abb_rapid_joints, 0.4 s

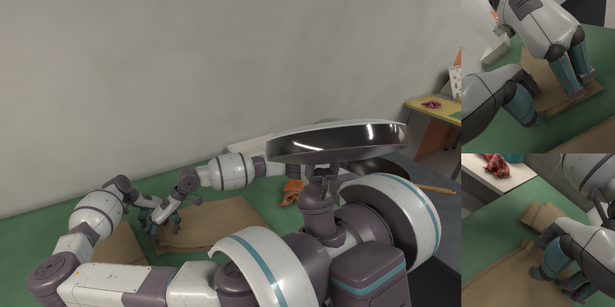R joints 101 20 -89 93 86 -50 -21, 661 183 47, 1 0 -100, 2 100 0, 56, tips 21 20 153, 30 96 155, 6 96 154. L joints 92 45 -75 80 108 -67 -67, 760 194 24, -1 0 -100, 4 100 -1, 55, tips 21 -20 153, 29 -95 154, 5 -96 154. Torso joints 439. Base. Camera -189 421 962, 72 -45 -53, -52 -86 3
T_ROB_R: MoveAbsJ [100.6,20.2,-89.1,92.6,86.1,-50.4,-20.6], vmax, fine, tool0;
T_ROB_R: g_MoveTo 55.7;
T_ROB_R: Set_thumb [21.2,19.8,153.1];
T_ROB_R: Set_index [30.0,96.0,154.6];
T_ROB_R: Set_middle [5.8,95.9,154.3];
T_ROB_L: MoveAbsJ [92.4,45.0,-74.8,80.3,107.8,-67.4,-66.7], vmax, fine, tool0;
T_ROB_L: g_MoveTo 55.1;
T_ROB_L: Set_thumb [21.3,-20.0,153.2];
T_ROB_L: Set_index [29.4,-95.4,154.3];
T_ROB_L: Set_middle [5.5,-95.6,153.9];
Set_torso [439.1];
Set_base [0.0,0.0,0.0];

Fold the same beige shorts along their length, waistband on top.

T_ROB_R: MoveAbsJ [100.0,20.8,-90.3,94.3,84.2,-49.1,-18.8], vmax, fine, tool0;
T_ROB_R: g_MoveTo 56.0;
T_ROB_R: Set_thumb [21.0,19.8,153.0];
T_ROB_R: Set_index [30.0,95.7,155.4];
T_ROB_R: Set_middle [5.8,96.2,154.3];
T_ROB_L: MoveAbsJ [92.5,44.9,-74.8,80.2,107.7,-67.4,-66.7], vmax, fine, tool0;
T_ROB_L: g_MoveTo 55.6;
T_ROB_L: Set_thumb [21.4,-19.4,153.2];
T_ROB_L: Set_index [30.4,-96.4,154.3];
T_ROB_L: Set_middle [5.5,-95.6,154.8];
